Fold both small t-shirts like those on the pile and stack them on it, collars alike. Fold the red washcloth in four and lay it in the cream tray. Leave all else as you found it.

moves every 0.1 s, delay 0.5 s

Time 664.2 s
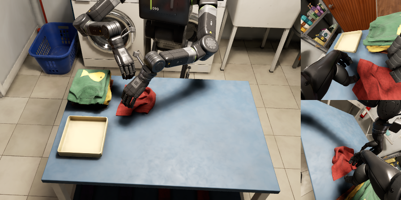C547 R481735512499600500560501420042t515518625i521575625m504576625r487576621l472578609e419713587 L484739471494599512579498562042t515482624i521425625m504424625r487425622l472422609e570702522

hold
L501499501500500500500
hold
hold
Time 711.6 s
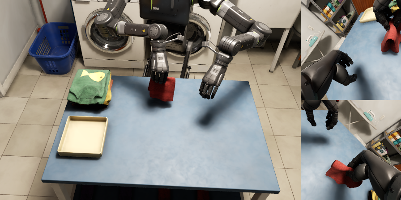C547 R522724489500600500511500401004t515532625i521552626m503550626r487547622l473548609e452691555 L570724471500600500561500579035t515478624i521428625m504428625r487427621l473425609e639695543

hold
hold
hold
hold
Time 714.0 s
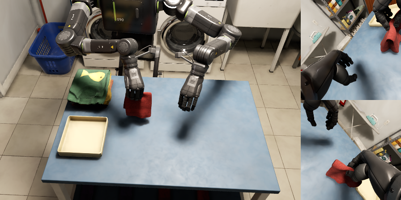C547 R494724462500600500528500404003t515532625i521552626m503550626r487547622l473548609e415691515 L544724452500600500547500588035t515478624i521428625m504428625r487427621l473425609e601694535

hold
hold
hold
hold
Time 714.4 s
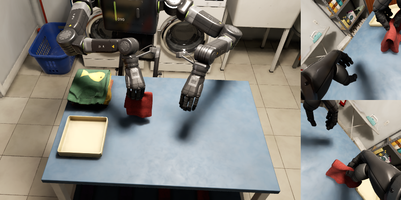C547 R495724462500600500528500404003t515532625i521552626m503550626r487547622l473548609e415691516 L545724452499600500547500588035t515478624i521428625m504428625r487427621l473425609e601695535

R499499501
hold
hold
hold
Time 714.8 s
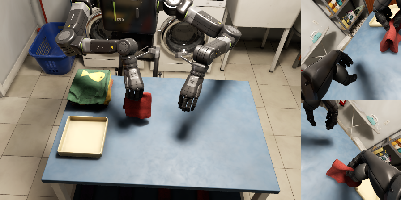C547 R494724462500600500528500404003t515532625i521552626m503550626r487547622l473548609e415691516 L545724452500600500547500588035t515478624i521428625m504428625r487427621l473425609e601695535

hold
hold
hold
hold
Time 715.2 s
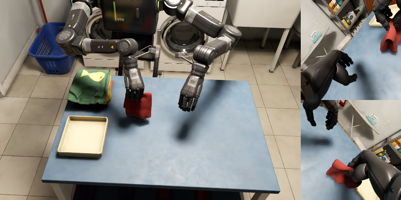C547 R494724462500600500528500404003t515532625i521552626m503550626r487547622l473548609e415691516 L545724452500600500547500588035t515478624i521428625m504428625r487427621l473425609e601695535

hold
hold
hold
hold
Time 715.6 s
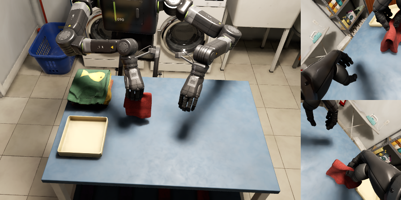C547 R494724462500600500528500404003t515532625i521552626m503550626r487547622l473548609e415691516 L545724452500600500547500588035t515478624i521428625m504428625r487427621l473425609e601695535

hold
hold
hold
hold
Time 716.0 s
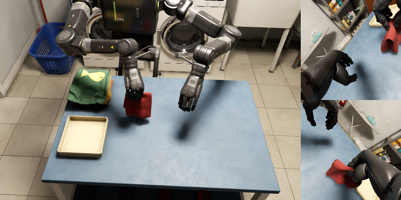C547 R494724462500600500528500404003t515532625i521552626m503550626r487547622l473548609e415691516 L545724452500600500547500588035t515478624i521428625m504428625r487427621l473425609e601695535

hold
R496497499
R493495495499501500500
R490493491499502500500
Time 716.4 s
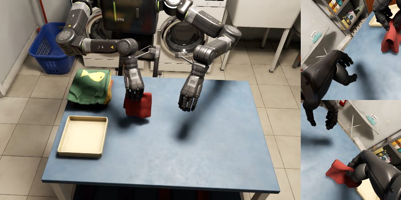C547 R494724462500600500528500404003t515532625i521552626m503550626r487547622l473548609e415691516 L545724452500600500547500588035t515478624i521428625m504428625r487427621l473425609e601695535

R487492488498503499500
R483491485498504499500
R480489482498504499500
R478489480497504500500
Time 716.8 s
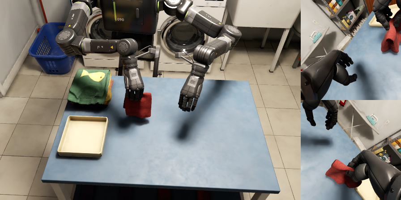C547 R493723461500600499527500404003t515532625i521552626m503550626r487547622l473548609e414691516 L545724452500600500547500588035t515478624i521428625m504428625r487427621l473425609e601695535

R478489480497504500500
R478491481497504500500
R477491481497504499500i496470484
R477493481497504499500
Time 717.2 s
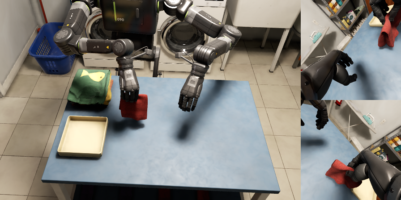C547 R487720455501600497523497403003t515532625i521552626m503550626r487547622l473548609e412689516 L545724452500600500547500588035t515478624i521428625m504428625r487427621l473425609e601695535

R477494481497504499500
R477496481497505500500
R477497481497505500500e494495501
R477498482497504500500
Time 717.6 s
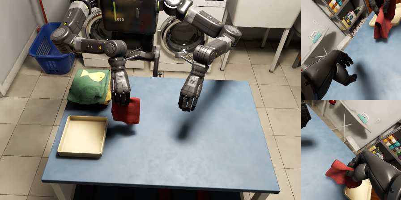C547 R479717447501600494518494402003t515533625i522552626m503550626r487547622l473548609e409688516 L545724452500600500547500588035t515478624i521428625m504428625r487427621l473425609e601695535

R476498483497503499500
R476499483496503499500
R476499483496504500500
R476500483496504500500
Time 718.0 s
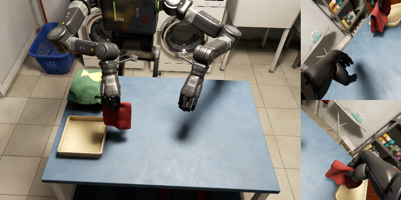C547 R469716438501599490511490401003t515533625i522552626m503550626r487547622l473548609e406687517 L545724452500600500547500588035t515478624i521428625m504428625r487427621l473425609e601695535

R475500483496504500500
R475501483497503500500
R475501484497503500500
R475502484496503499500
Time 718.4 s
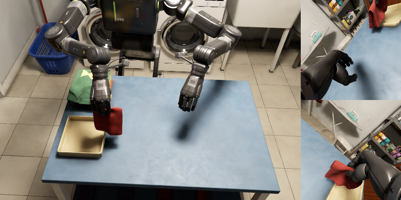C547 R462716431501599486508486401003t515533625i522552626m503550626r487547622l473548609e403687517 L545724452500600500547500588035t515478624i521428625m504428625r487427621l473425609e601694535

R474503484496504500500
R474503484496504500500
R475503484496503500500
R477504486497503500500
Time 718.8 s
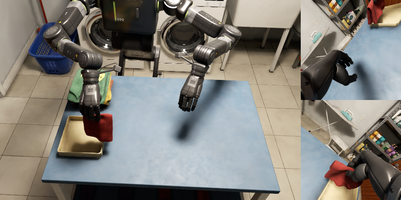C547 R452716424500598482503482402003t515533625i522552626m503550626r487547622l473548609e401687518 L545724452500600500547500588035t515478624i521428625m504428625r487427621l473425609e601694535

R480504489497503500500
R485503492
R489502495498501500500
R494500498
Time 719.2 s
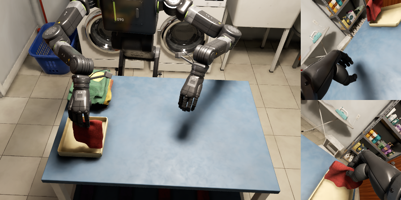C547 R442718417499597477499477403003t515533625i522553626m503550627r487548622l473548609e400688518 L545724452500600500547500588035t515478624i521428625m504428625r487427621l473425609e601694535

hold
hold
hold
hold
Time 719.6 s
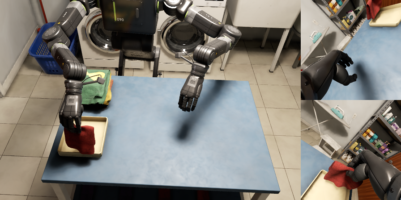C547 R436720413499597475496475403003t515533625i522553626m503550627r487548622l473548609e400689519 L545724452500600500547500588035t515478624i521428625m504428625r487427621l473425609e601694535

hold
R499498502
hold
hold
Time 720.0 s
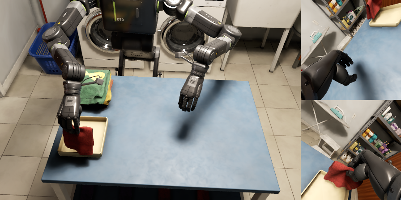C547 R436720413498597474496474403003t515533625i522553626m503550627r487548622l473548609e400689519 L545724452500600500547500588035t515478624i521428625m504428625r487427621l473425609e601694535

hold
R499499501
hold
hold
hold
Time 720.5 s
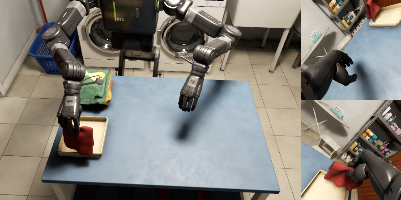C547 R436720413498597474496474403003t515533625i522553626m503550627r487548622l473548609e400689519 L545724452500600500547500588035t515478624i521428625m504428625r487427621l473425609e601694535

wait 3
R499501502
R499504502
R498508501
R498510501e499503502
R499513501499501499500e499504501
R499514501
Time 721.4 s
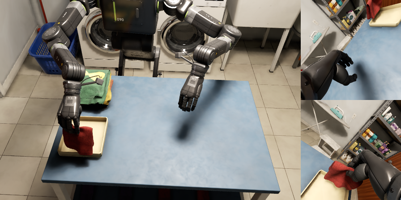C547 R436720413498597474496474403003t515533625i522553626m503550627r487548622l473548609e400689519 L545724452500600500547500588035t515478624i521428625m504428625r487427621l473425609e601694535

R499515502499500500500
R499514502 L499498501
R499512505498500500500
R499511508
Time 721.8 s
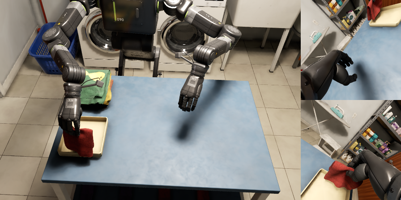C547 R435724413499596474496474404003t515533625i522553626m503550627r487548622l473548609e399691519 L545724452500600500547500588035t515478624i521428625m504428625r487427621l473425609e601695535

R499509512498500500500
R499509515
R500509517499500500500
R499508516
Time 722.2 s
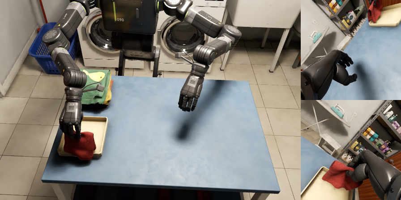C547 R436731414499596472496472404003t515533625i522553626m503550627r487548622l473548609e399694520 L545724452500600500547500588035t515478624i521428625m504428625r487427621l473425609e601695535

R500509516499500500500
R499508515
R500508516499500500500
R500507515
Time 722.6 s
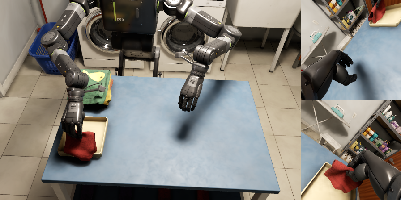C547 R436734419499596471496471404003t515533625i522553626m503550627r487548622l473548609e394698523 L545723452500600500547500588035t515478624i521428625m504428625r487427621l473425609e601695535

R500508516
R500509515
R499508515
R500508515e492505507
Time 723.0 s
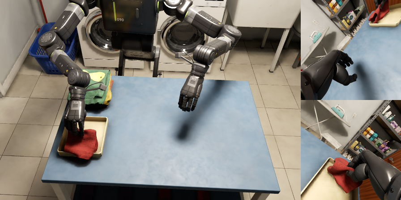C547 R436738425498595470496470405003t515533625i522553626m503550627r487548622l473548609e390701526 L545724452500600500547500588035t515478624i521428625m504428625r487427621l473425609e601695535

R499508515e492504507
R500509515e493505507
R500509515e494506507
R500508515
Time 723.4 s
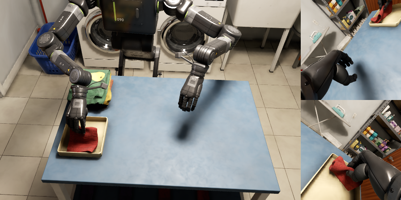C547 R436741430498595470496470405003t515533625i522553626m503550627r487548622l473548609e387705529 L545724452500600500547500588035t515478624i521428625m504428625r487427621l473425609e601695535

R500508515
R500508515
R499508515
R500508515
